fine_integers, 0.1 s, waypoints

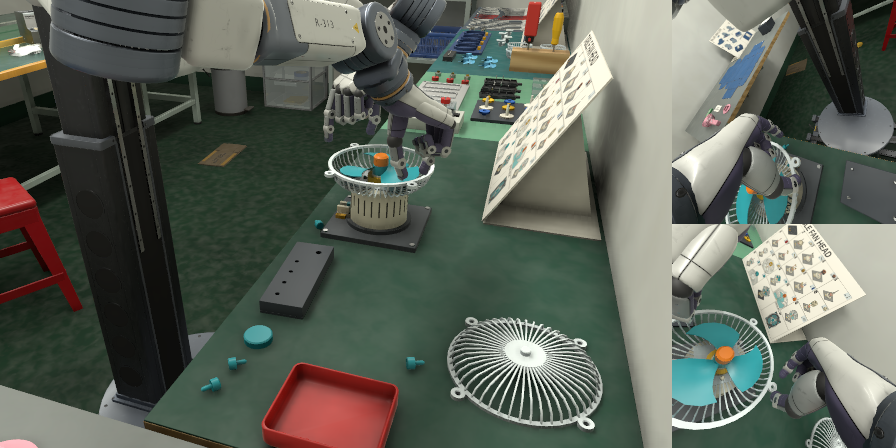R 498 -65 141, 1 0 -100, 71 71 1, 12, tips 15 26 124, 15 63 125, 6 43 74, -10 40 66, -22 39 60. L 364 64 142, 0 0 -100, 71 71 0, 40, tips 15 -15 125, 15 -97 126, 7 -44 74, -10 -40 66, -21 -39 60. Base. Camera 628 -820 459, -28 83 -48, 95 32 0
49753,-6523,14105,11985,28996,68,1185,1498,2624,12437,1549,6284,12538,632,4333,7432,-1005,4026,6590,-2162,3914,5965,36444,6435,14238,12058,28990,34,3984,1546,-1542,12459,1540,-9669,12555,656,-4383,7393,-990,-4017,6636,-2089,-3890,5958,0,0,0

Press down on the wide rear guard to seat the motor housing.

49673,-6483,14167,11985,28994,65,758,1495,3012,12435,1545,5900,12536,628,4319,7384,-1009,4014,6533,-2128,3913,5908,36448,6445,14232,12098,28942,66,3842,1545,-1596,12459,1539,-9396,12582,675,-4385,7413,-976,-4026,6688,-2128,-3893,6008,1,39,3
